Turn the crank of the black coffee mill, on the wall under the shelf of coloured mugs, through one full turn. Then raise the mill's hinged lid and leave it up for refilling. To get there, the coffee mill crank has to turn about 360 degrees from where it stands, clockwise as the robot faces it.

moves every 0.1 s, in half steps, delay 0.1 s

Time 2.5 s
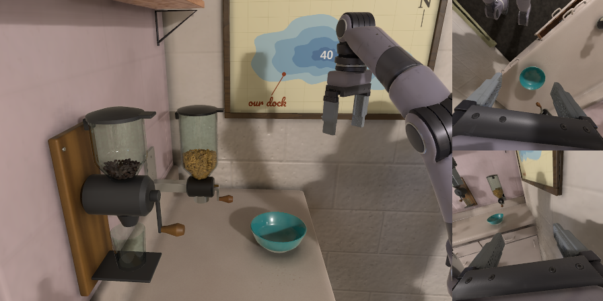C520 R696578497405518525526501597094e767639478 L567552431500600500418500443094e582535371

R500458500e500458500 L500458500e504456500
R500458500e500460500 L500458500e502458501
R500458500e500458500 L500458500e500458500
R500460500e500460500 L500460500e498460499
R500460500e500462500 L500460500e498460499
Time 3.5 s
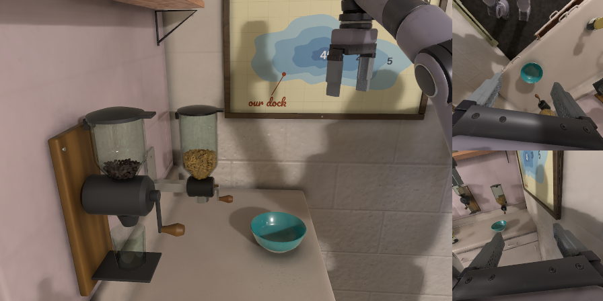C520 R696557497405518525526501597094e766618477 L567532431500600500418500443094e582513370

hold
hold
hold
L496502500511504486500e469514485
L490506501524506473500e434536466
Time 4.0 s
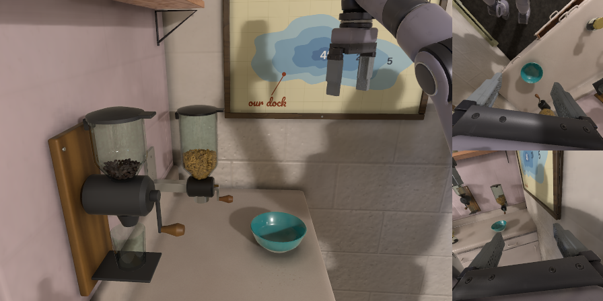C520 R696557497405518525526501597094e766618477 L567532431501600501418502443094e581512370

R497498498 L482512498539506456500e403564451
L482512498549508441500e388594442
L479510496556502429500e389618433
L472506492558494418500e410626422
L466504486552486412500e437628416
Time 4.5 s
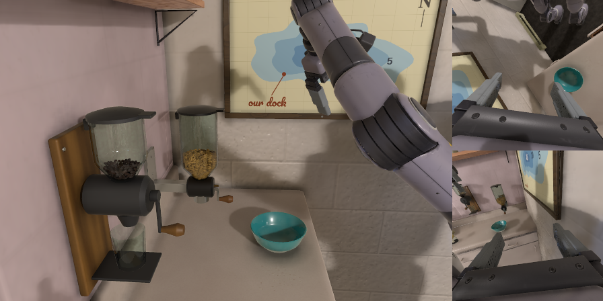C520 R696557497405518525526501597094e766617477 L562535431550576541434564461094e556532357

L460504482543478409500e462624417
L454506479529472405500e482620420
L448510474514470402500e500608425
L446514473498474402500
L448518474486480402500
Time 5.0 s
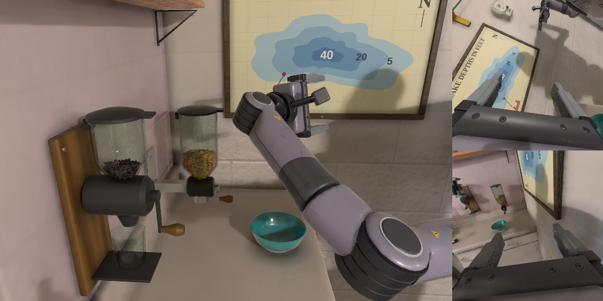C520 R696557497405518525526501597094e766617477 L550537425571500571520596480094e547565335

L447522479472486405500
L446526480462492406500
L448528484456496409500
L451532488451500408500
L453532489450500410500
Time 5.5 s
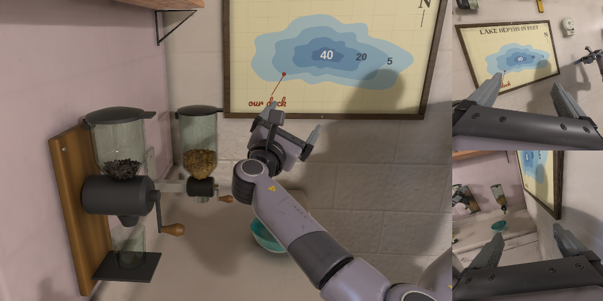C520 R696557497405518525526501597094e766617477 L535544420546471584587532463094e552583322

L453534489450498410500
L455534489452494406500
L455534489456490404500e521514478
L455534489464486402500e525514475
L455534486473484400500
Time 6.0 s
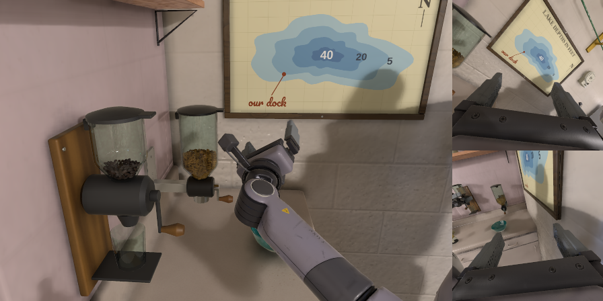C520 R696557497405518525526501597094e766617477 L522553417519481596574439473094e558588316

L454536483481480398500
L454534483490476399500
L456534480502474400500
L455534477512470401500
L456532472523466406500
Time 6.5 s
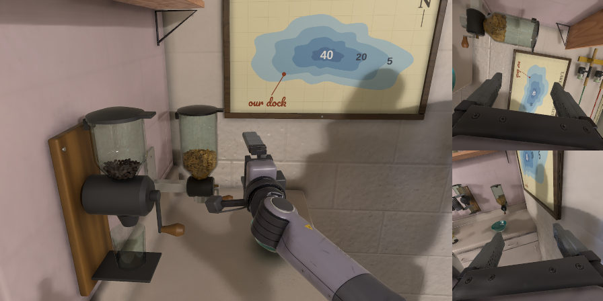C520 R696557497405518525526501597094e766617477 L510563412483489598494401488094e566586308

L456532468536464409500
L457532464544460414500
L457532459549456422500
L459536453553450427500e517556499
L462540448556444433500e509564508
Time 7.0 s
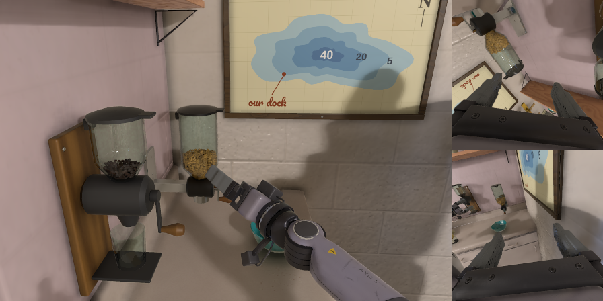C520 R696557497405518525526501597094e766617477 L498572402438486577439447441094e574589303

L468538442559440440500e497564520
L473538438562438447500e486554526
L479538440556442460500e478540531
L486532444549448471500e475526532
L493524455538458481500e476510523
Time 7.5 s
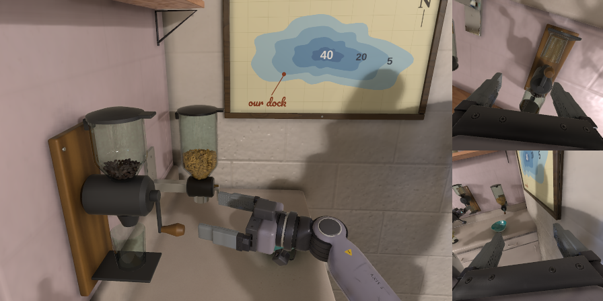C520 R696557497405518525526501597094e766617477 L490583387404496527472517405094e573604308

L496516469524470489500e480492513
L497510482510484495500e489492507
L499502494503494499500e494494501
hold
hold
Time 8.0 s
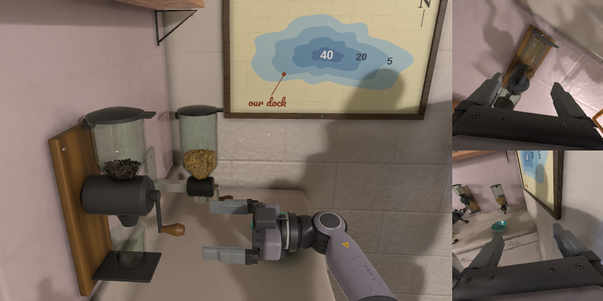C520 R696557497405518525526501597094e766617477 L490586381400500508492534406094e569605311

L476502497493500500461e492480497
L453502496483500501500e482462498
L436502500477500502500
L431500501477500502500
L440500502486500500500
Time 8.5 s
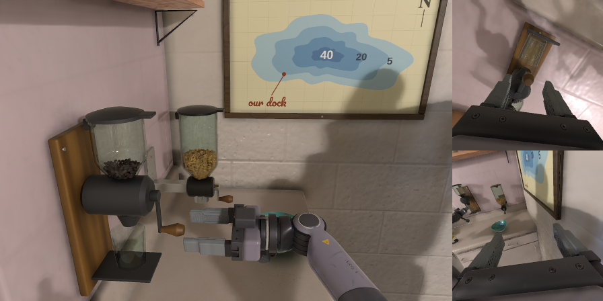C520 R696557497405518525526501597094e766617477 L479586381400500508492521403055e565598312

L458500502e482472510
L478500501e491478504
hold
hold
L502500501500500500460
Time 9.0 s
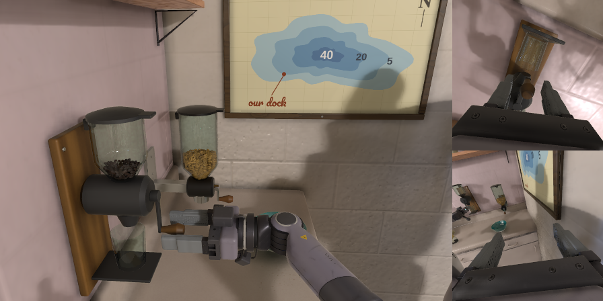C520 R696557497405518525526501597094e766617477 L471586381400500508492517402055e561592314

L500500500500500500460
L500500500500500500460
hold
L500500500500500500466
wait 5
L499498487480500502500
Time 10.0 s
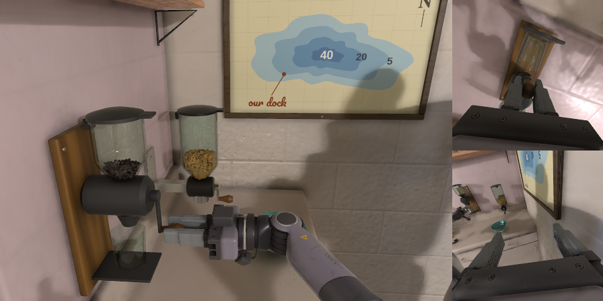C520 R696557497405518525526501597094e766617477 L471586381400500508492517402024e561592314

L497496470458500502500
L497488456440500505500
L495480447427500507500
L495466445420502507500
L495454447420502507500
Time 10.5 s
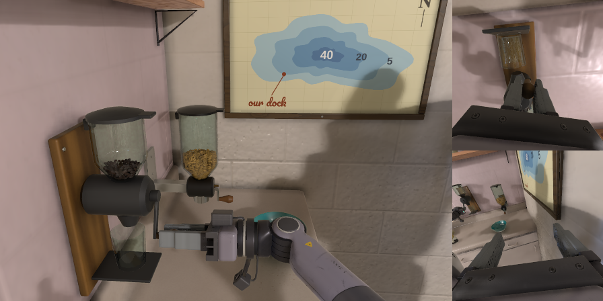C520 R696557497405518525526501597094e766617477 L470584372400501508492466406024e565592310

L496442453422502508500
L496432462424500509500e513482487
L497422475423500511500
L499416487424500512500
L500416504428500514500
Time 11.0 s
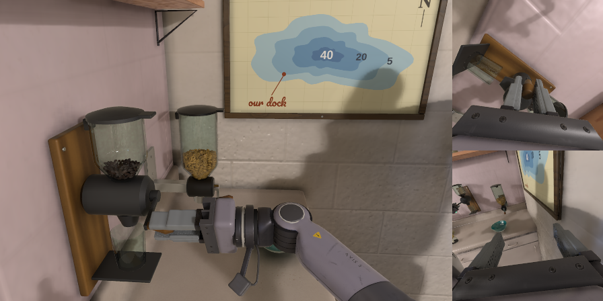C520 R696557497405518525526501597094e766617477 L469572364400503508493408461025e570586305

L502414520428502514500
L503418537426504513500
L503426552426506513500
L505438567426506513500e461490537
L506452577426508513500e457496542
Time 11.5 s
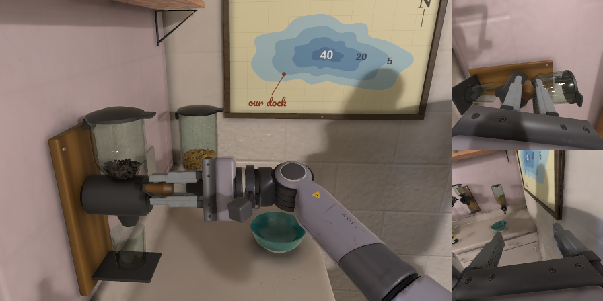C520 R696557496405518525526501597094e766617477 L470556368400503505499407537025e565578309

L507468587425508510500
L507482594426510508500
L508502597426510505500
L508518597426510505500
L507536594424510504500
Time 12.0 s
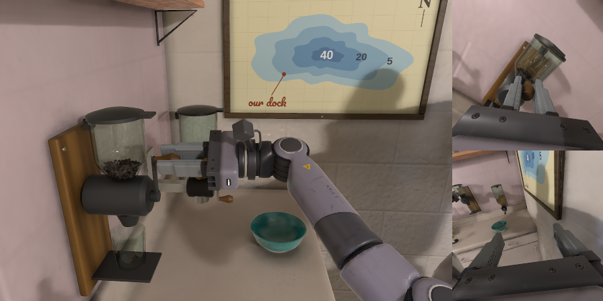C520 R696557496405518525526501597094e766617477 L471550382400499504504460591025e555577319

L507552587423510502500
L507568573425508500500
L505578560425506500500
L503584540423504499500
L504588524421504498500
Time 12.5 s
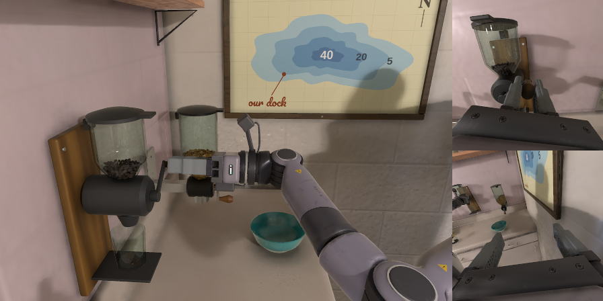C520 R696557497405518525526501597094e766617477 L472560396400497506505535593025e550578326

L501590506423502499500
L500586488423502499500
L498582473424500497500
L498576458421498498500
L497566444423498499500
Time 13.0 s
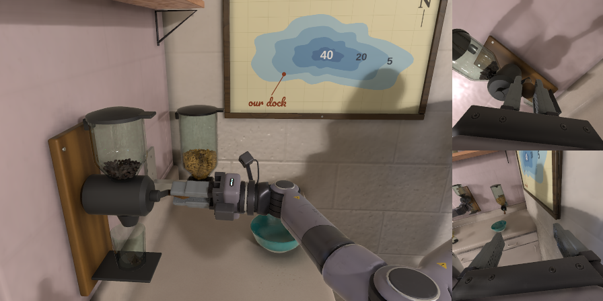C520 R696557497405518525526502597094e766617477 L472576396400497509501592540025e551578324

L496554434427496499500
L497538441450496497500
L498522454476494497500e517468485
L498516461485494498500e511456493
L498514461485494498500e511452497
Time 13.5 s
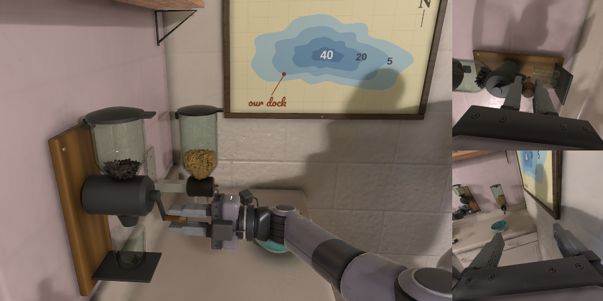C520 R696557498405518525526502597094e766617477 L471584387401498510497599488025e556573317

L498512461488494497500e511458497
L499510464489496498500e512462496
L499508464488496497500e512460500
L498506458484494499500e512452503
L498504454477494500500e515438510
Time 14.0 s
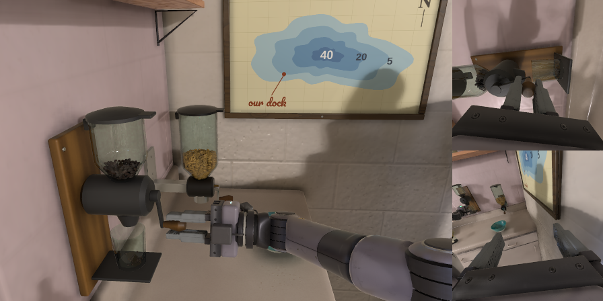C520 R696557498405518525526502597094e766617477 L471585383401499511496595469025e558563318

L498502458478494501535e513442513
L500502474e504468512
L500504486e499490506
hold
hold
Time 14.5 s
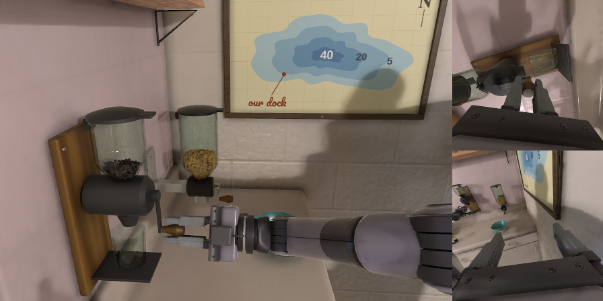C520 R696557497405518525526501597094e766617477 L471585380401499510495589455025e560552321

hold
hold
hold
hold
L513500499e506480506
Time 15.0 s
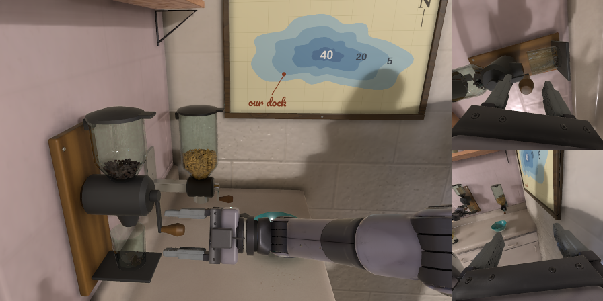C520 R696557497405518525526501597094e766617477 L471585379400500508496590458060e560553320

L529496499500500500460e513464510
L549484497506500501460e524446510
L559470497512502503460e534434514
L536438499520502506500e539428520
L501408506528502508500e534444517
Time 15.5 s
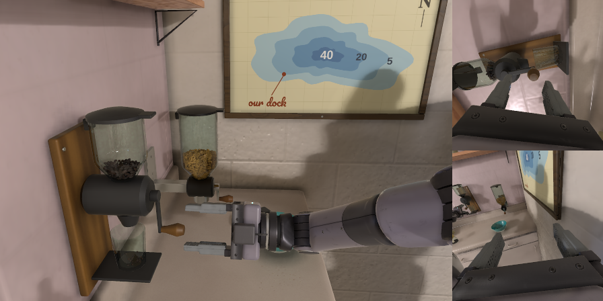C520 R696557497405518525526501597094e766617477 L481581378400498509495593464055e565541323

L469398511534502510461e520478503
L449398510536502511500
L443400509533504511500
L447400509529504511500
L461408506520502506500
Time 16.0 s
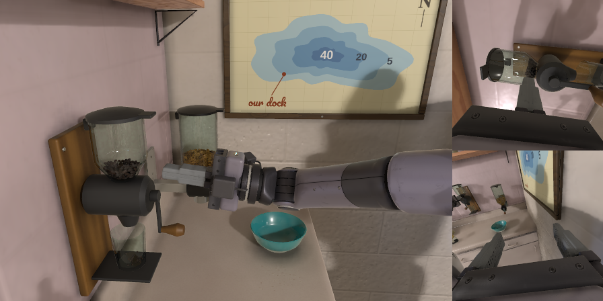C520 R696557497405518525526501597094e766617477 L471552381401485509485599494000e569535324

L473418505511500502500
L486434503
L494450501
L496460500e507490504
L493462500e504492505
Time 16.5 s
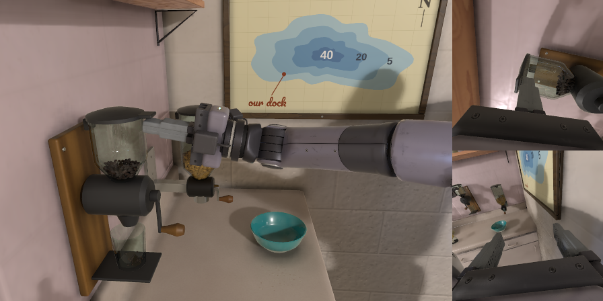C520 R696557497405518525526501597094e766617477 L466533382402483508483599502000e570531328

L488460500e504486512
L481444500
L467424500
L451402503
L495534508500502493510
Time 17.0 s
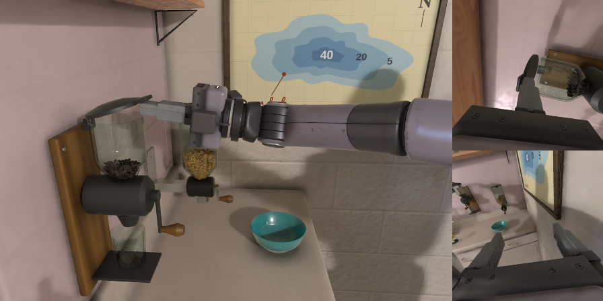C520 R696557497405518525526501597094e766617477 L465525381401485508485599502000e573527330

L508554503497502489505
hold
L496516502499500497500
hold
L496516502
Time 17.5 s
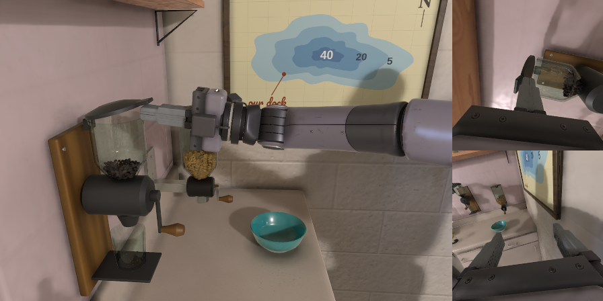C520 R696557497405518525526501597094e766617477 L465529382401488509488599501000e573527330

L498512499501500498500
L499506497502500501500
L498500499501500503500
L497494498500500504500
L497490501
L497492501501500503500
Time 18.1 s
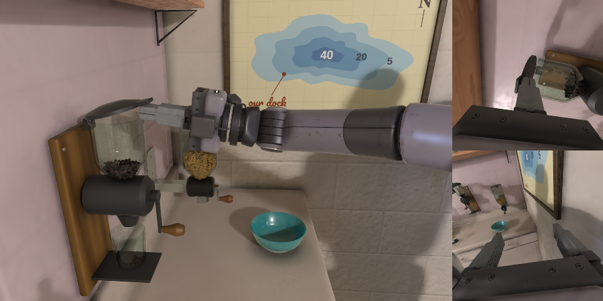C520 R696557497405518525526501597094e766617477 L465528382401485509485599502000e572528330

hold
L500500500
hold
hold
L496484500
L488468500
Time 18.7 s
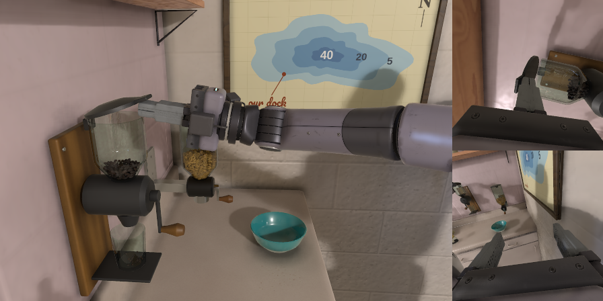C520 R696557497405518525526501597094e766617477 L465527382402484509484599502000e572528330

L478456501499498502500
L471454501
L461454502499500502500
L454458502
L448466503
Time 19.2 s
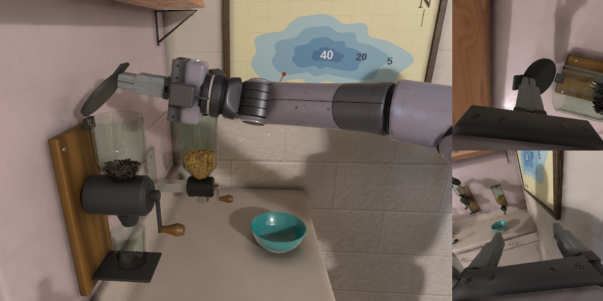C520 R696557497405518525526501597094e766617477 L457515382402483508483599501000e571525337

L448474503
L453482504e469514538
L461488502
L468494501
L476496501
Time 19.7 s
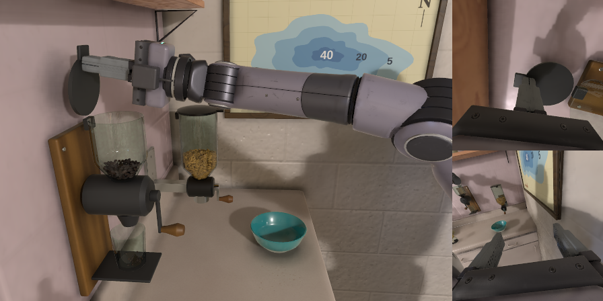C520 R696557497405518525526501597094e766617477 L444509383402483508483599501000e564526348

hold
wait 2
L498500499
hold
L503500499
L518502497
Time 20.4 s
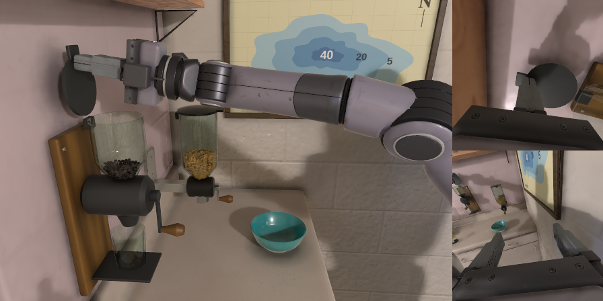C520 R696557497405518525526501597094e766617477 L442509383402483508483599501000e562527352

L540502497502500501540
L566504496502500501540
L585510496500500500540
L599516493500500500540
L602520491500500500540
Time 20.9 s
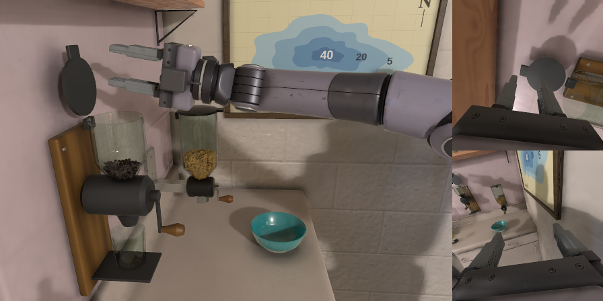C520 R696557497405518525526501597094e766617477 L458511382402482508482598502054e570524340

L594520493498500499539e559492447
L581520494e545504450
L560518495e527514458
L540514497e515512472
L520508498
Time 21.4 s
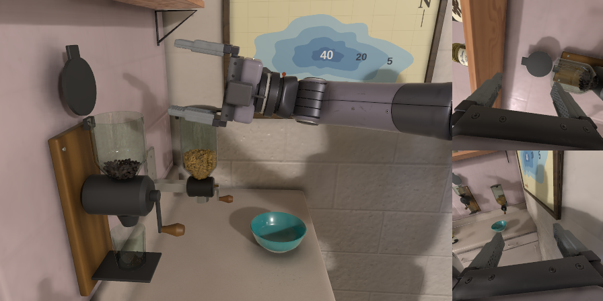C520 R696557497405518525526501597094e766617477 L480516380402482508483598501094e584523325

hold
hold
hold
hold
hold
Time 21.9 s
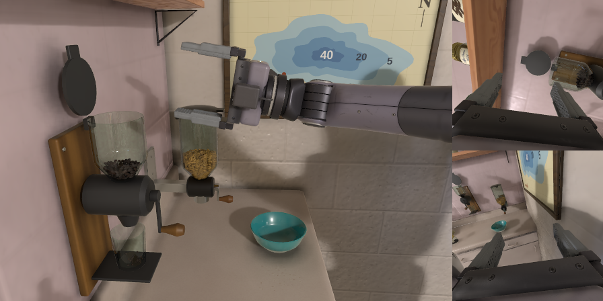C520 R696557497405518525526501597094e766617477 L482516380402483508483599501094e585524324

hold
hold
hold
hold
hold
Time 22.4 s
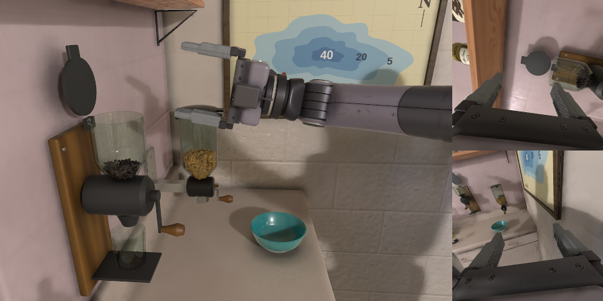C520 R696557497405518525526501597094e766617477 L482516380402483508483599501094e585524324

done
